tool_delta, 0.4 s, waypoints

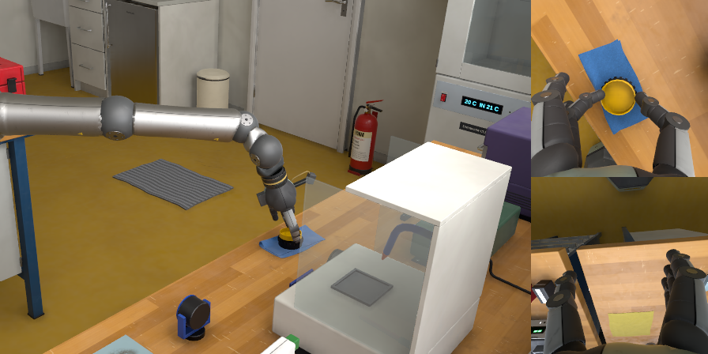R -521 666 734, 0 100 0, 64 0 77, 126, tips 0 -75 145, 23 74 147, 0 74 147, -23 74 147. L 109 756 1361, 33 93 15, 26 7 -96, 44, tips 0 32 145, 23 -78 145, 0 -29 146, -23 -77 145. Camera 802, 2 41 91, 100 -6 0

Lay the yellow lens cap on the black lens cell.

R500500500500500500500 L501500498500500500503t500501500i500500500m500499500r500500500
